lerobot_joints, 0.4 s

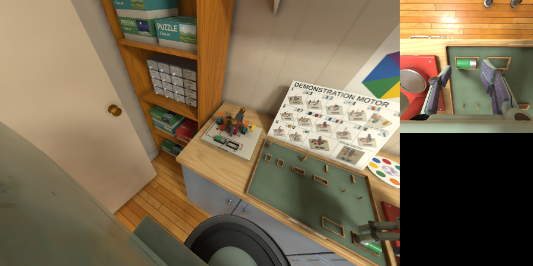R joints 104 92 -82 104 94 -97 1, 531 -388 67, 0 0 -100, 0 100 0, 63. Torso joints 610. Base. Camera 225 42 561, 59 36 -72, 52 -85 0
{"j1.pos": 103.9, "j2.pos": 91.8, "j3.pos": -82.1, "j4.pos": 104.2, "j5.pos": 93.7, "j6.pos": -97.3, "j7.pos": 1.0, "grip.pos": 53, "t1.pos": 610.3, "forward.pos": 0.0, "left.pos": 0.0, "turn_left.pos": 0.0}

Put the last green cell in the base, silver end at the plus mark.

{"j1.pos": 104.3, "j2.pos": 90.2, "j3.pos": -83.5, "j4.pos": 104.9, "j5.pos": 91.9, "j6.pos": -96.3, "j7.pos": 0.9, "grip.pos": 53, "t1.pos": 610.3, "forward.pos": 0.0, "left.pos": 0.0, "turn_left.pos": 0.0}
